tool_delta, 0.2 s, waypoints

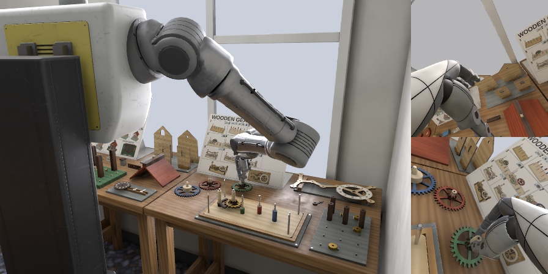R 141 550 1218, 0 100 0, -28 0 96, 0, tips 16 37 134, 17 60 135, 7 47 74, -11 43 66. L -285 237 1386, 0 100 0, -33 0 -94, 104, tips 9 10 133, 25 -112 135, 6 -113 135, -11 -113 131. Base. Camera 607, -1 29 96, 100 2 0

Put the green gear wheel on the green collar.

R500500486500500500499t501517494i503483493m500500497r500501497 L500500500 B500500500
